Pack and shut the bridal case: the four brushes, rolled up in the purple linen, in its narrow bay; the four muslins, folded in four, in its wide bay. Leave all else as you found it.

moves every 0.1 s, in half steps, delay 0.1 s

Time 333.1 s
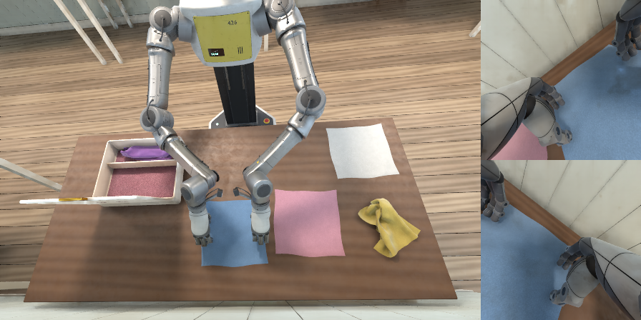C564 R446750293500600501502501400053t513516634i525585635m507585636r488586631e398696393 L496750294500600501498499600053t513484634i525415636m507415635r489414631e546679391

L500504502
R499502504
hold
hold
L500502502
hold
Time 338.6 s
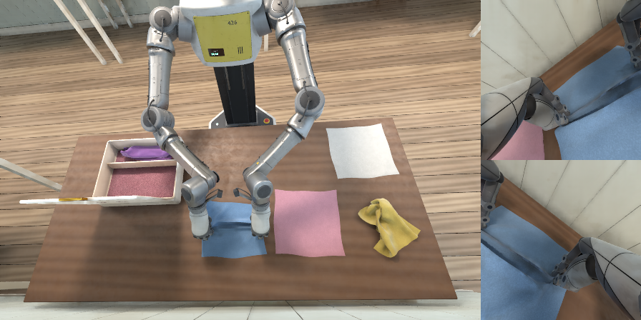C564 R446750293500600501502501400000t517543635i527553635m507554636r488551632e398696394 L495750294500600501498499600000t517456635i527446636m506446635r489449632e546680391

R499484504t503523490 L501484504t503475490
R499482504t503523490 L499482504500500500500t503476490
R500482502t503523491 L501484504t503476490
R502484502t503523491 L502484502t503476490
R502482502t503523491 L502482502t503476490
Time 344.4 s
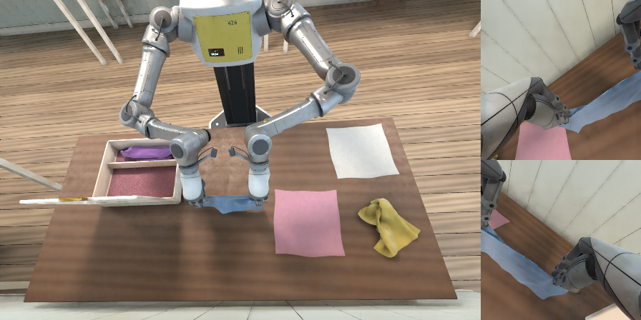C564 R446716318500600501502501400000t517542635i527552635m507553636r488551632e378692397 L495716319500600500498500600000t518455635i527446636m506445636r489449632e569661396

R499516538t503523490 L501516538t503476490
R499516538t503523490 L499516538500500498500t503476490
R498518540t503523490 L498518540t503476490
R499518538t503523491e484512514 L498518540t503476490e513506508
R499518538t503523491 L499518538t503476490e511506508
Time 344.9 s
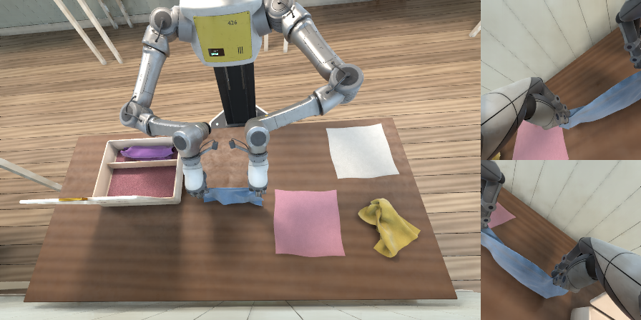C564 R446720327501600501502501400000t517543635i527552635m507553636r488551632e375697400 L495720328500600500498500600000t518455635i527446636m506445636r489449632e572664398

R499518538t503523491 L501520538t503476490e509512507
R499522538t503524491 L501522536t503476490e509512507
R499522536t503524491 L499522536t503476490
R499522534t503523490 L497522536t503476490
R499524534t503523490 L499524534t503476490
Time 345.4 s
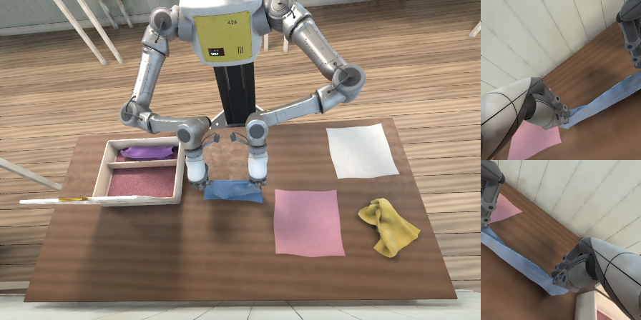C564 R446726338501600501501501400000t517543635i527553635m507554636r488551632e370702406 L495726339500600500498500600000t518455635i527446636m506445636r489449632e576668401

R499524534t503523490 L501526535t503476490
R499526534t503523491 L499526534t503476490
R497528534t503523491 L500528532t503476490
R500526532t503523491 L500526532t503476490
R500526532t503524491 L500528532t503476490
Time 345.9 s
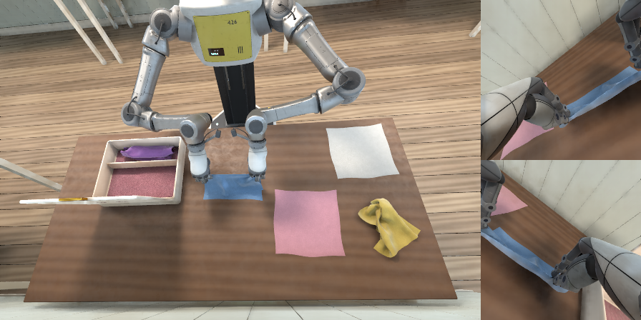C564 R445733347500600501502501400000t517542635i527552635m507553636r488551632e368708411 L495733348500600500498500600000t518455635i527446636m506445636r489449632e578673403

R500528532t503524491 L500528532t503476490
R500528532t503523490 L500528532t503476490e505514507
R500526532t503523490 L500528532t503476490
R499528534t503523490 L500526532t503476490
R499528534t503523491 L499528534t503476490
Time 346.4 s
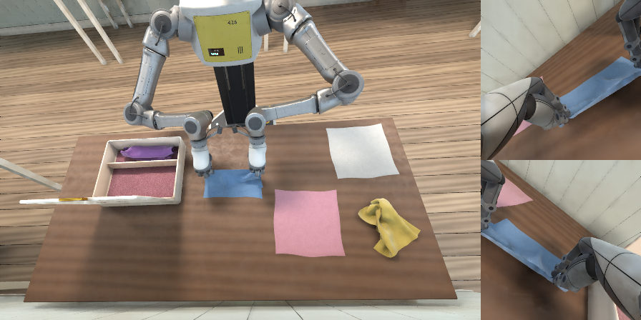C564 R445739354500600501502501400000t517543635i527553635m507554636r488551632e367712415 L494739355500600500498500600000t518455635i527446636m506445636r489449632e579677405

R500526532t503523491e492512517 L499526534t503476490
R500526532t503523491 L500526532t503476490
R499524534t503523491 L499526534t503476490
R499522534t503523491 L499522534t503476490
R498520530t503524491 L500518530t503476490
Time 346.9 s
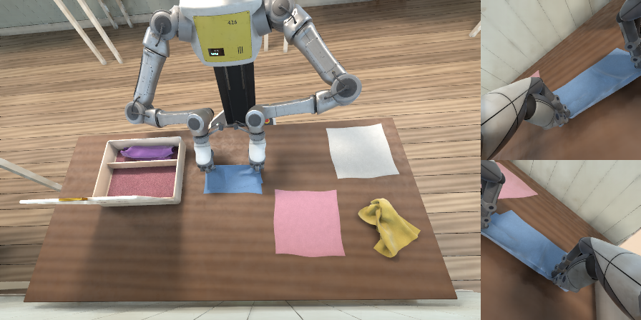C564 R445747364501600501502501400000t517542635i527552635m507553636r488551632e364718422 L494747365500600500498500600000t518455635i527446636m506445636r489449632e580685408

R498516526t503524490 L498516526t503476490e501508504
R499510520t503523490 L499512520t503476490
R498508512t503523490 L500508512t503476490
R499504506t503523490 Lt503476490
R499502504t503523491 L500502502t503476490
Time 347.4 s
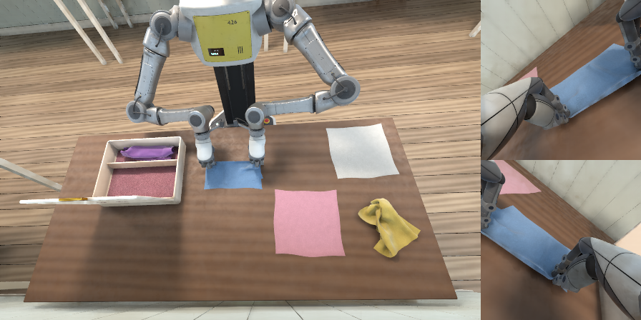C564 R445750369500600501502501400000t517542635i527552635m507553636r488551632e364720425 L494750370500600500498500600000t518455635i527446636m506446636r489449632e581686409

Rt503523491 Lt503476490
Rt503523491 Lt503476490
Rt503524491 Lt503476490
Rt503524491 Lt503476490
Rt502520492i495490496m499493496r500502500 L501502504t502480492i495512495m500505497r500498500
R499500506t501513496i497495498m499496498 L501500506t501488496i496507497m500504498
R501500508t500503499i498503500m499503499r500506500 L501500508t500499499i498499500m500498500r500494500
R499500510t500501499i499504500m499502499r500503500 L499498510t500500499i499497500m500499500r500497500
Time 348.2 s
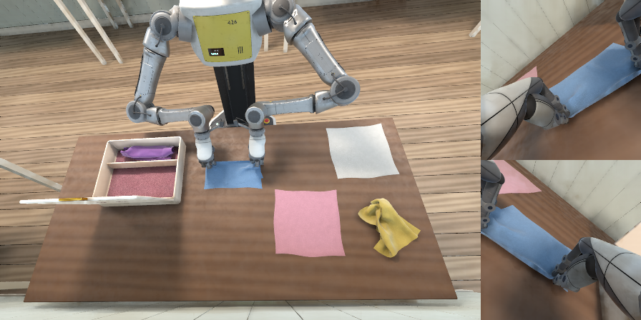C564 R445750370500600501502501400000t517542635i526553635m507554636r488553632e363720425 L494750370500600500498500600000t517457635i526445636m507445635r489447632e581687410

R499500508i499505500m500504499r500505500 L499500510i499496500m500497500r500496500
R499500508t501503499i499505499m500501499r500501500 L499500508t501497499i500496499m500499500r500500499
R501492506t500502499i500509499m500503500r500504500 L499492506t500498499i500493499m500497500r500497500
R499482504t500502499i500509498m500501500r500501500 L499480504t500498499i500493498m499500500r500499500
R500472502t500498500i501508500m500504501r500504500 L500472502t500501499i500492499m500497500r500496500
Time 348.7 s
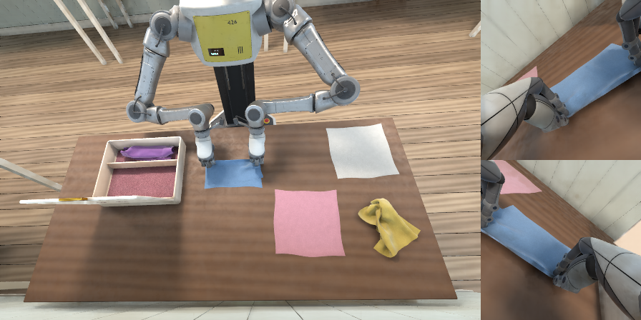C564 R445748371500600501502501400000t517543634i524560635m506558635r488558632e363720425 L494748372500600500498500600000t517457634i525441635m507442635r489443631e581686410

R500466502i501501501m500503500e501484482 L500468502t500502500i500499501
R502466502t499494500i500500501m500506500r500506500 L500468502t499506500i500499501m501494500r500494500
R500472502t499491500i500503500m500508500r500508500 L502470500t499508501i500498501m500492500r500492500
R500482500t498489500i500507500m500510500r500509500 L502480502t498510500i500493500m500490500r500490500
Rt499491500i500508500m500508500r500509500 L500494502t498510500i500491500m500491500r500491500
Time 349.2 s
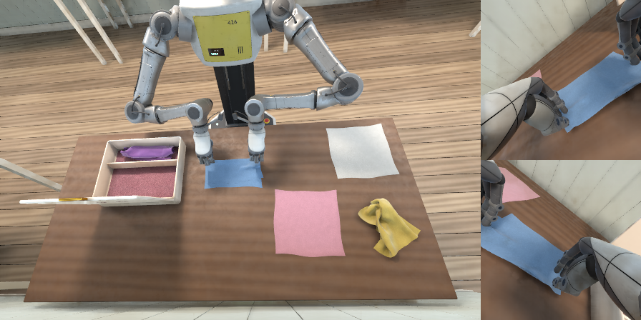C564 R445740371501600501502501400011t516538634i525565635m507565635r488565631e364717422 L494740372500600500498500600009t517462634i525436635m507437635r489436631e582682408

R500500502i500505500 Lm500494500r500494500
R500500502 Li500497500
Ri500499500r501500500
R502500502500498500500t500499500i500501500m500501500r501500500 L502500502
R502500500500496500500 L504500501e506488499
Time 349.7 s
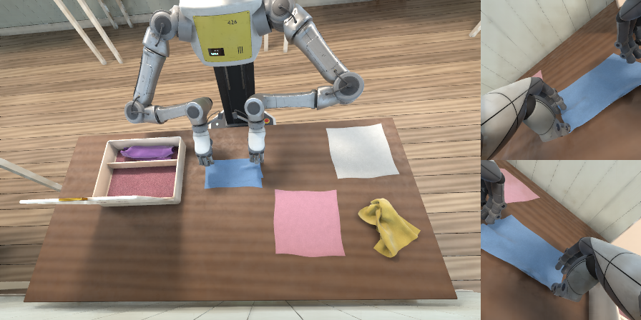C564 R445739371500600501502501400027t515529634i525572635m507572635r489573631e364717422 L494739372501600500498500600028t515471634i525427635m507427635r489427631e582682408

R504500499500490500500t500499500i500502500m500501500r500502500 L508498499500502500500t500501500i500499500m500499500r500499500e508486501
R504500499500484500500t500499500m500501500r499501500 L512496498500504500500t500501500i500499500
R508498497500480500500t500497500i500502500m500502500r499503500 L519494495500504502500m500499500r500498500
R511496495498474500500t500499500i500501500m500501500r500501500 L525492493500506502500r500499500
R511498495498470500500t499497500i500503500m500503500r500503500 L527492494500506500500t500502500i500498500m500498500r500499500
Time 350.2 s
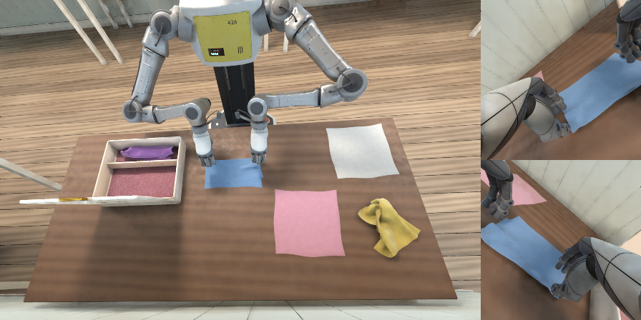C564 R447739370500600501516501401032t515527634i525575635m507575635r488575632e361714421 L498738371500600501501499600030t515472634i525427636m507426635r489425631e587678411

R511498495500470500500t500499500i500501500m500501500r500501500 L527492492498506500500t500501500i500499500m500499500
R511498495500470500500t499496500i500503500m500504500r500503500 L527490492498506500500t500502500i500498500m500498500r500498500
R511498493500470500500t500499500i500501500m500501500r500501500 L527492492500506500500t500501500i500499500m500499500r500499500
R513498494500470498500t499496500i500504500m500504500r500504500 L528492490500506500500t500502500i500498500m500498500r500498500
R515498494500470498500t500499500i500501500m500501500r500501500e488474488 L528492490500508500500t500501500i500499500m500499500r500500501
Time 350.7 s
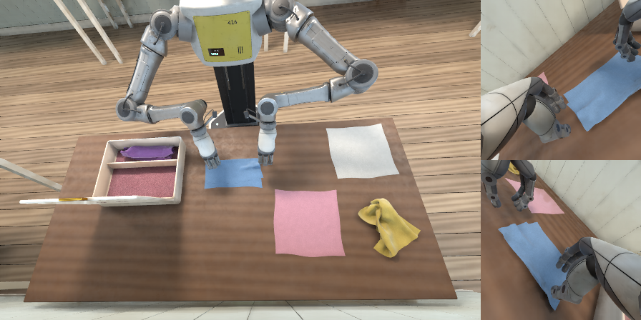C564 R450738368499600501543501410038t514524634i525578635m507578635r489578632e357708418 L505736368500600500507500600034t515474634i525424636m507424635r489424631e594673416

R515500496500470498500t499496500i500504500m500504500r500504500e488472488 L526492489500508502500t500502500i500498500m500498500r500498500
R515500494500470498500t500499500i500501500m500501500r500500499 L526492487500508502500t500501500i500499500m500499500r500499500
R515502494500470500500t499496500i500503500m500503500r500503500 L526494485500508500500t500503500i500498500m500498500r500498500
R515502494500470500500t500499500i499500500m499500500r500501500 L525494483500508500500t500501500i500499500m499500500r500499500
R517502494500470498500t499497500i500503500m500503500r500504500 L525494483498508500500t500503500i500498500m500498500r500498500
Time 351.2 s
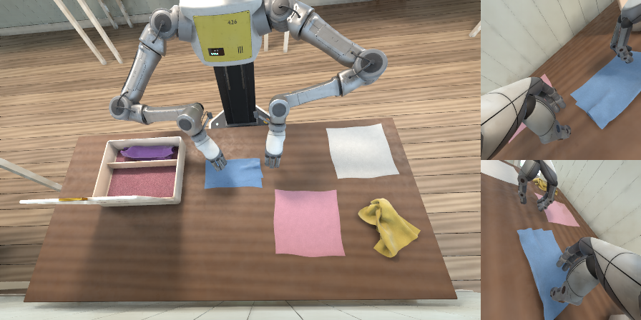C564 R454738366499600501568501426046t514520634i525581636m507582635r489582631e356701414 L513734364500600500515500599038t514476634i525422636m507422635r489422631e600667421

R517502494500470498500t500499500i500501500m500501500r500501500 L523494483498508500500t500501500i500499500m500499500r500499500e513474510
R517502494500470500500t500497500i500503500m500503500r500503500 L523496481500508500500t500503500i500498500m500497500r500497500e509476507
R519504493500470500500t500499500i500501500m500501500r501500500 L523496479500510500500t500501500i500499500m500499500r500499500
R519504493500470498500t500497500i500503500m500503500r500503500 L521496479500510502500t500502500i500498500m500498500r500497500
R519504495500470498500t500499500i500501500m501500500r500501500 L521496481500510500500t500501500i500499500m501500500r500499500
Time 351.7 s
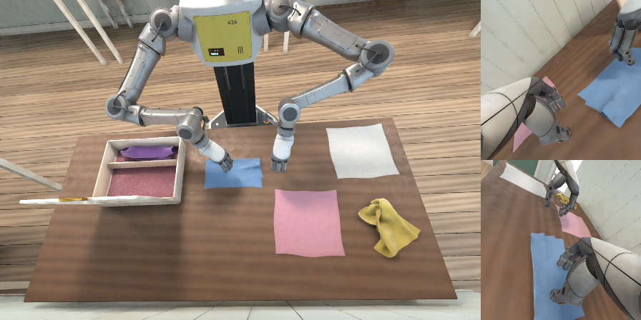C564 R460739364498600501586502449051t513518634i525584635m506584635r489585631e357695409 L519732358500600500523500597043t514479634i525420636m506420635r488419631e603662424

R519506495500470498500t500497500i500503500m500503500r500503500 L521496481500510500500t500503500i500498500m500498500r500498500
R519506493500470500500t500499500i500501500m500501500r500501500 L519496478500508500500t500501500i500500499m500499500r501500500
R519506493498470500500t500497500i500503500m500503500r500503500 L519496478498508500500t500503500i500497500m500497500r500498500
R517508494500470498500t500499500i500501500m500501500r499500500 L521496479498510500500t500501500i500499500m500499500r500499500
R517512494500472498500t500498500i500502500m500502500r500502500 L521496481500510500500t500503500i500497500m500497500r500497500
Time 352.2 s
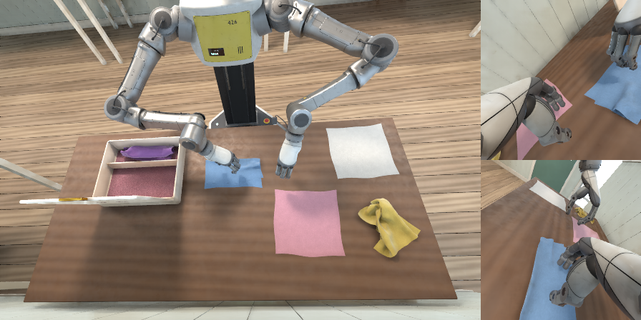C564 R465741362499600500597501476057t513515634i525587635m507587635r489588631e362690403 L525731352500600500532500595048t513481634i525417635m507417635r489417631e604658425

R517516494500472500500 L521496481500510500500t500501500i500499500m500499500r500499500
R513520494500474500500 L516496484500508500500t500502500i500498500m500498500r500498500
R511518495500480500500 L514496486500506500500
R508514499500486500500 L509498491498504500500
R504508499500492500500 L507500495498502500500r500499500
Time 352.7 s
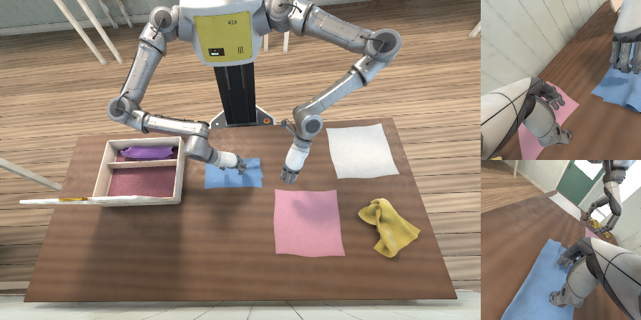C564 R469745360499600500600501499059t513513634i525588635m507588635r489589631e368688399 L529730347500600500540500592052t513483634i525415635m507415636r489415631e605655426

R500504500500496500500
R500502502
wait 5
R498502502
hold
hold
R498506502
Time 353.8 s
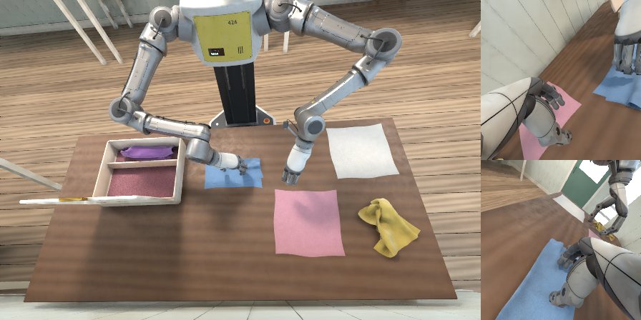C564 R469746360499600500600501502059t512513634i525588635m507588635r489589631e369688399 L530730346500600500540500592053t513484634i525415635m507415636r489414631e605655426

R498510502
R500516502
R500518502
R500516502
R500512502
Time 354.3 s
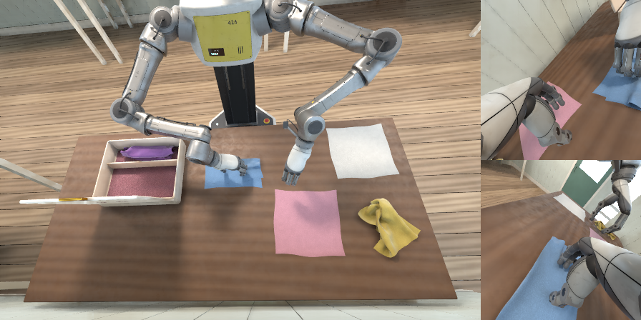C564 R469749360499600500600501502059t512513634i525588635m507588635r489589631e369690399 L530730346500600500540500592053t513484634i525415635m507415636r489414631e605655426

hold
hold
hold
R498502502
R498504502
R500506502
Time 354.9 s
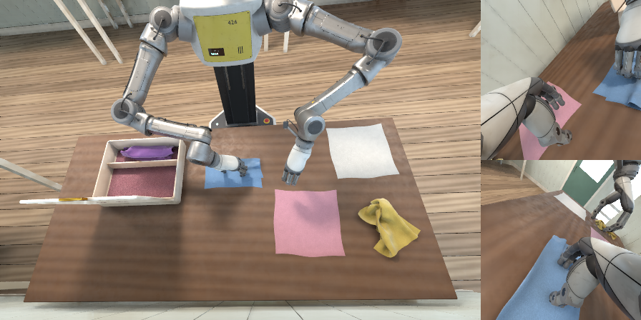C564 R469751360499600500600501502059t512513634i525588635m507588635r489589631e369691400 L530730346500600500540500592053t513484634i525415635m507415636r489414631e605655426

R500506502
R500506502
R498508502
hold
R498508502
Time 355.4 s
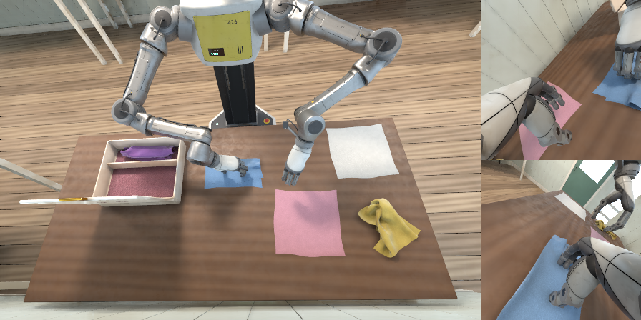C564 R469751360500600500600500502059t512513634i525588635m507588635r489589631e369691400 L530730346500600500540500592053t513484634i525415635m507415636r489414631e605655426

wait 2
Rt501504500i500497500m500497500r500497500
Rt501506500i500495500m500495500r500495500
hold
R498506502i500495500m500496500r500495500
Rt501504500i500495500m500496500r500495500
R498508502t501504500i500495500m500496500r500495500
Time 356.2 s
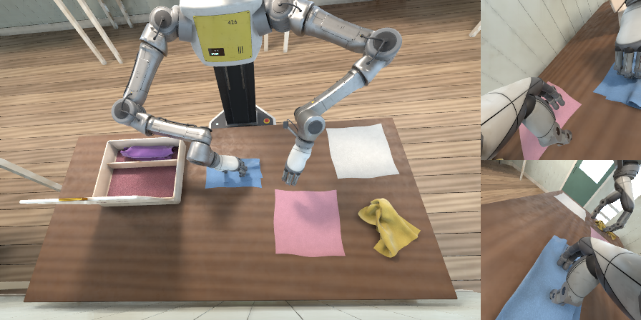C564 R469751360500600500600500502051t513518634i525585635m507584635r489584631e369691400 L530730346500600500540500592053t513484634i525415635m507415636r489414631e605655426

Ri500495500m500496500r500495500
Rt501504500i500495500m500496500r500495500
R498506502t501504500i500495500m500496500r500495500
Rt501504500i500495500m500496500r500495500
Rt501504500i500495500m500496500r500495500
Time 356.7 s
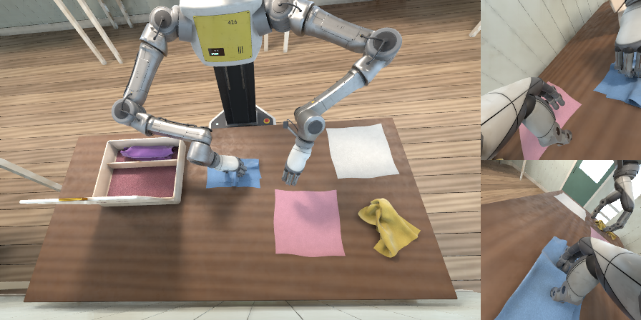C564 R469751360500600500600500502041t514522634i525579635m507578635r489576631e369691400 L530730346500600500540500592053t513484634i525415635m507415636r489414631e605655426

R496508501t501504500i500495500m500496500r500495500
Rt501504500i500495500m500496500r500495500
Rt501505500i500494500m500496500r500495500
R498506502t501505500i500494500m500496500r500495500
Rt501505500i500494500m500496500r500495500
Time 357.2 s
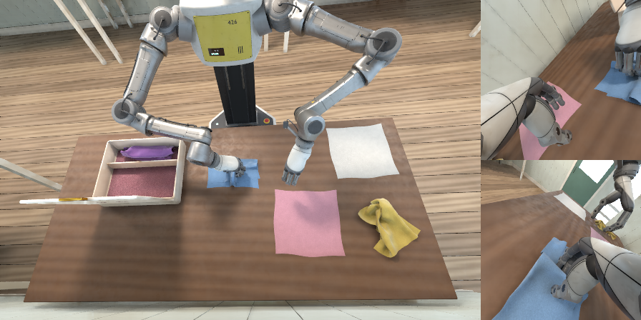C564 R469751359500600500600500502029t515527634i525573636m507571635r489567631e369691400 L530730346500600500540500592053t513484634i525415635m507415636r489414631e605655426

Rt501505500i500494500m500496501r500495500
Rt501505500i500494500m500496501r500495500
Rt501505500i500494500m500495500r500495500
Rt501505500i500493500m500494500r500495500
Rt501505500i500493500m500494500r500495500
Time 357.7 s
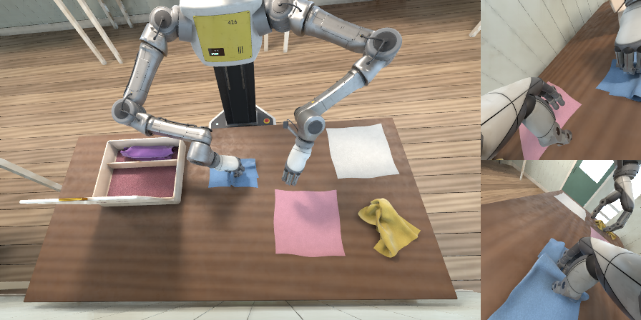C564 R469751359500600500600500502015t516534634i525564636m507564635r489559631e369691400 L530730346500600500540500592053t513484634i525415635m507415636r489414631e605655426

Rt501505500i500493499m500495500r500495500
Rt501505500i500493499m500494500r500495500
Rt501505500i500494499m500494500r500496500
Rt501506500i499494500m500494500
Rt501507500i499494499m500494500
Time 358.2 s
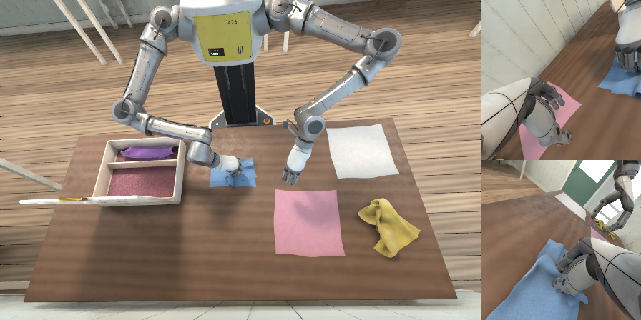C564 R469751359499600500600501502002t516538635i526556636m507556636r489552632e370691400 L530730346500600500540500592053t513484634i525415635m507415636r489414631e605655426

Rt501511497i498494498m500496498
Rt503521493i497489496m499493496
R495506503t504529489i496485494m499490495
Rt503528490
Rt503528490
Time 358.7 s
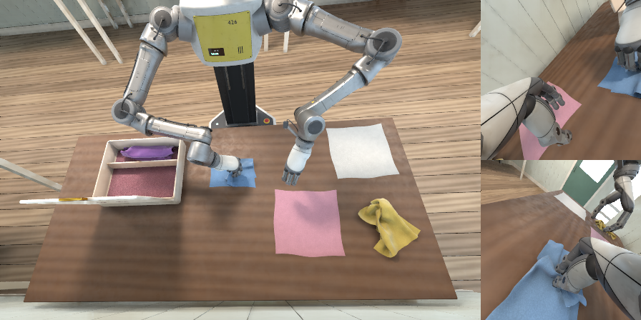C564 R469751359499600500600501502000t516539636i525554636m507556637r489552632e369691400 L530730346500600500540500592053t513484634i525415635m507415636r489414631e605655426

Rt503528489
Rt503528489
Rt503528489
Rt503528489
R500500502500500500500t503528489
Rt503528489
R498498502t503528489
R498490502t503528489
R500484502t503528489
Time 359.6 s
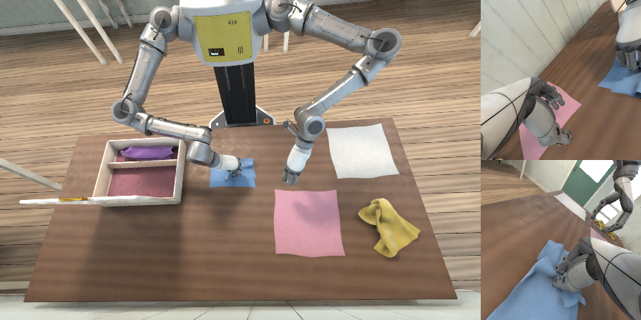C564 R469749359499600500600501502000t516539636i525554636m508556637r489552632e369690400 L530730346500600500540500592053t513484634i525415635m507415636r489414631e605655426

R500480502t503528489
R500480502t503528489
R500480502t503528489
R500480502t503528489
R500478502t503528489
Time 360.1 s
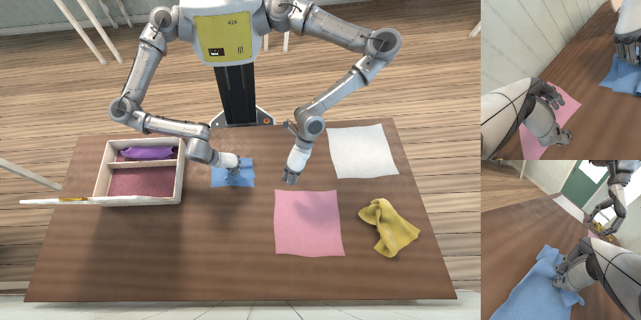C564 R469744360499600500600501502000t516539636i525554636m508556637r489552632e368688399 L530730346500600500540500592053t513484634i525415635m507415636r489414631e605655426

R500480502t503528489
R500482502t503528489
R500486502t503528489
R500490502t503528489
Rt503528489
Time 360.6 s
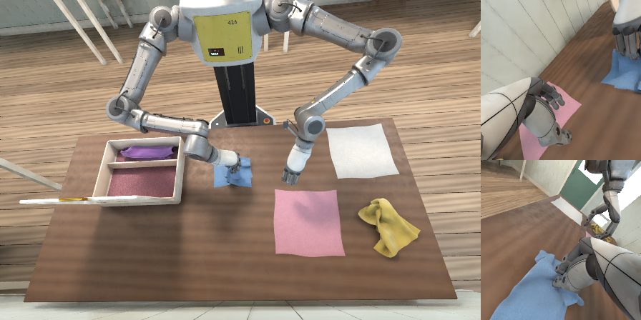C564 R469739360499600500600501502000t516539636i525554636m508556637r489552632e368685398 L530730346500600500540500592053t513484634i525415635m507415636r489414631e605655426

Rt503528489
Rt503528489
Rt503528489
Rt503528489
Rt503528489
R498500502t503528489
Rt503528489
Rt503528489
Rt503528489
Rt503528489
Rt503528489
Rt503528489
Rt503528489
Rt503528489
Rt503528489
Rt503528489
Rt503528489
Rt503528489
Rt503528489
Rt503528489
Rt503528489
Rt503528489
Rt503528489
Rt503528489
Rt503528489
Rt503528489
Rt503528489
Rt503528489
Rt503528489
Rt503528489
Rt503528489
Rt503528489
Rt503528489
Rt503528489
Rt503528489
Rt503528489
Rt503528489
Rt503528489
Rt503528489
Rt503528489
Rt503528489
Rt503528489
Rt503528489
Rt503528489
Rt503528489
Rt503528489
Rt503528489
Rt503528489
Rt503528489
Rt503528489
Rt503528489
Rt503528489
Rt503528489
Rt503528489
Rt503528489
Rt503528489
Rt503528489
Rt503528489
Rt503528489
Rt503528489
Rt503528489
Rt503528489
Rt503528489
Rt503528489
Rt503528489
Rt503528489
Rt503528489
Rt503528489
Rt503528489
Rt503528489
Rt503528489
Rt503528489
Rt503528489
Rt503528489
Rt503528489
Rt503528489
Rt503528489
Rt503528489
Rt503528489
Rt503528489
Rt503528489
Rt503528489
Rt503528489
Rt503528489
Rt503528489
Rt503528489
Rt503528489
Rt503528489
Rt503528489
R500498502t503528489
R500492502t503528489
R500484502t503528489
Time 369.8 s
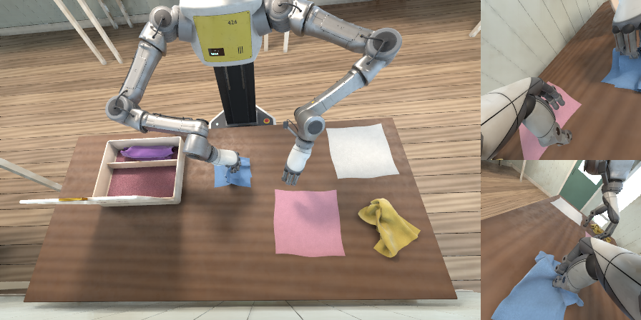C564 R469738360499600500600501502000t516539636i525554636m508556637r489552632e368685398 L530730346500600500540500592053t513484634i525415635m507415636r489414631e605655426

R498478502t503528489
R498470502t503528489
R500462500500498500500t503528489
R500460500t503528489
R498460502t503528489
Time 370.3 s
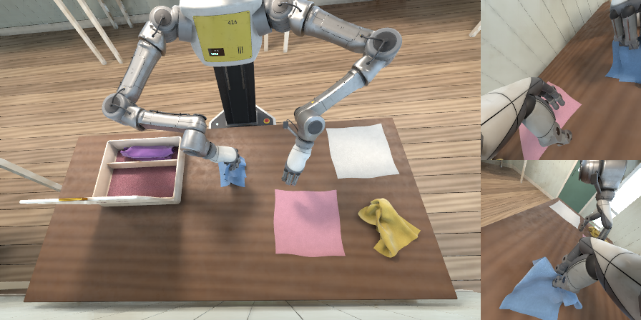C564 R469729359499600500600501503000t516539636i525554636m508556637r489552632e367680397 L530730346500600500540500592053t513484634i525415635m507415636r489414631e605655426

R496458501t503528489
R496458501t503528489
R494460499t503528489
R490460499t503528489
R484462498t503528489
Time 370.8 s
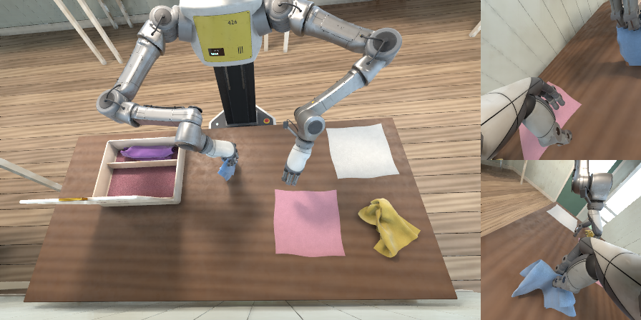C564 R468719359499600500600501503000t516539636i525554636m508556637r489552632e366675396 L530730346500600500540500592053t513484634i525415635m507415636r489414631e605655426

R480466495t503528489
R477468495t503528489
R473468494t503528489
R469472494t503528489
R469474494t503528489
